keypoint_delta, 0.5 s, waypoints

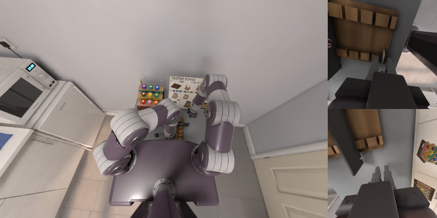R 231 853 416, 0 100 1, 10 -1 99, 13. L 36 883 228, 0 100 0, -10 0 -99, 22. Base. Head 0 60. Camera 924, 0 87 50, 100 0 0

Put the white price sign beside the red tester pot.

R500500500500500500500500500 L500502500503501522498501479 B500500500
